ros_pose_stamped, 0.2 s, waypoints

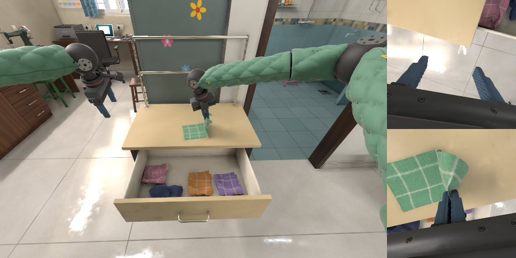R 807 -63 896, 4 -24 -97, 18 -95 25, 3. L 710 351 1016, 24 0 -97, -97 -3 -24, 81. Base. Head 0 39. Camera 149 4 1361, 77 0 -64, 0 -100 0
right_pose: {position: {x: 0.8068, y: -0.0632, z: 0.8959}, orientation: {x: 0.988, y: 0.093, z: 0.007, w: 0.125}}
right_gripper: {position: 0.0025}
left_pose: {position: {x: 0.7100, y: 0.3505, z: 1.0163}, orientation: {x: -0.711, y: 0.693, z: -0.086, w: 0.084}}
left_gripper: {position: 0.0809}
base: {forward: 0.0000, left: 0.0000, turn_left: 0.000}
head: {pan: 0.002, tilt: 0.680}

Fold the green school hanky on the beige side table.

right_pose: {position: {x: 0.8064, y: -0.0633, z: 0.8960}, orientation: {x: 0.988, y: 0.093, z: 0.008, w: 0.122}}
right_gripper: {position: 0.0000}
left_pose: {position: {x: 0.7099, y: 0.3504, z: 1.0168}, orientation: {x: -0.712, y: 0.692, z: -0.084, w: 0.084}}
left_gripper: {position: 0.0810}
base: {forward: -0.0001, left: 0.0001, turn_left: 0.000}
